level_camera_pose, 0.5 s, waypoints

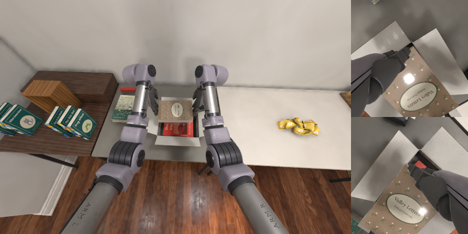R 39 541 441, -90 44 1, 44 90 0, 30, tips 56 104 75, 30 143 97, 5 154 102, -20 144 97, -44 120 88. L -40 539 441, 89 45 0, 45 -89 0, 30, tips 56 -104 74, 30 -143 97, 5 -154 102, -20 -145 97, -44 -123 85. Base. Head 0 58. Camera 837, 0 85 53, 100 0 0
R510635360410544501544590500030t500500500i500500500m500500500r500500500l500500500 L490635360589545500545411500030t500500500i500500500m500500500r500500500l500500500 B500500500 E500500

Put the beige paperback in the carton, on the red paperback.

R507635360408540500540592500015i499491508m500493508r501493509l499502497 L493634360592540500540408500014i499507507m500509509r501505505l500499499 B497508488 E501500
